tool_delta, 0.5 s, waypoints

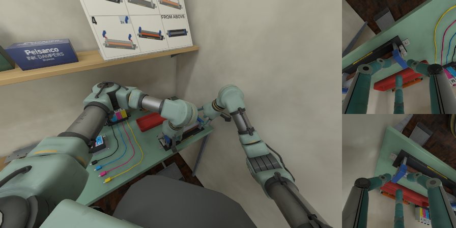R 177 461 472, -24 89 38, -85 0 -53, 40, tips 0 -28 146, 24 14 146, -24 14 146. L -14 460 353, -22 91 35, -85 0 -53, 40, tips 0 28 147, 24 -14 147, -24 -14 147. Base. Head 16 42. Camera 559, 0 67 74, 100 0 0

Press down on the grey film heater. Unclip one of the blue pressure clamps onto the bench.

R498502528500500500484t500509500i493496500m507495500 L498502530500500499481t500490500i491505500m509505500 B500500500
